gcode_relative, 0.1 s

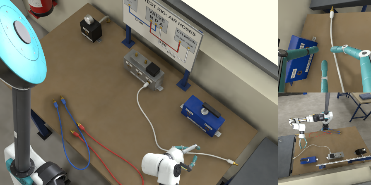R 615 -450 101, 72 -23 -66, -63 20 -75, 33, tips 0 -23 200, 20 12 200, -20 11 199. Base. Camera 82 -546 1556, 36 28 -89, 66 -75 3

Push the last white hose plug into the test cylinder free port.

G91 G1 X8.7 Y-7.3 Z0.0 A0.1 B0.0 C-5.4 S33.7
